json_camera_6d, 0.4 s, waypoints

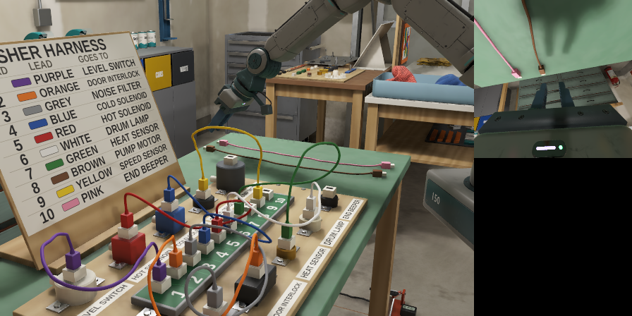R -60 -86 1379, -57 68 46, -48 18 -86, 24. Base. Camera 417, 0 -95 -30
{"arm": {"position": [-0.060, -0.086, 1.379], "rotation": [0.667, 0.711, -0.225, -0.482, 0.181, -0.858], "gripper": 0.024}, "base": [0.000, 0.000, 0.000]}

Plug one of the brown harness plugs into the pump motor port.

{"arm": {"position": [-0.065, -0.083, 1.410], "rotation": [0.726, 0.676, -0.125, -0.403, 0.272, -0.874], "gripper": 0.024}, "base": [0.000, 0.000, 0.000]}
